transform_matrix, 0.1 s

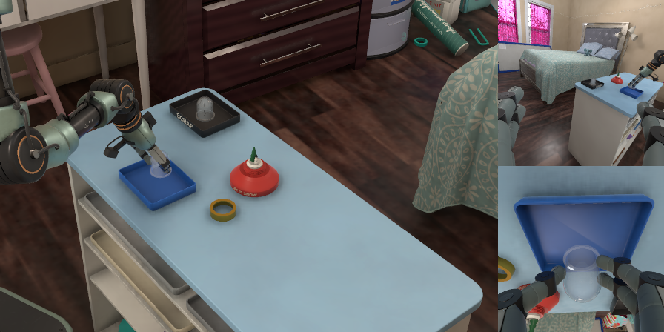R 366 -359 68, 39 -15 -91, 36 93 0, 35, tips 0 -26 145, 12 25 146, -12 26 147. L 495 357 224, 39 -92 -7, -91 -39 9, 126, tips 0 75 145, 12 -74 147, -12 -74 147. Base. Camera -797 -1260 1201, 68 39 -62, 50 -86 1
right matrix: -0.847 0.364 0.388 0.366 0.332 0.932 -0.148 -0.359 -0.415 0.003 -0.910 0.068; gripper: 0.035; thumb: 0.000 -0.026 0.145; index: 0.012 0.025 0.146; middle: -0.012 0.026 0.147
left matrix: 0.108 -0.915 0.390 0.495 -0.029 -0.394 -0.918 0.357 0.994 0.088 -0.069 0.224; gripper: 0.126; thumb: 0.000 0.075 0.145; index: 0.012 -0.074 0.147; middle: -0.012 -0.074 0.147
base: 0.000 0.000 0.000

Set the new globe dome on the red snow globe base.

right matrix: -0.838 0.388 0.383 0.384 0.354 0.922 -0.159 -0.387 -0.414 0.003 -0.910 0.102; gripper: 0.020; thumb: 0.000 -0.020 0.144; index: 0.012 0.021 0.146; middle: -0.012 0.020 0.145
left matrix: 0.107 -0.915 0.390 0.495 -0.030 -0.395 -0.918 0.357 0.994 0.087 -0.069 0.224
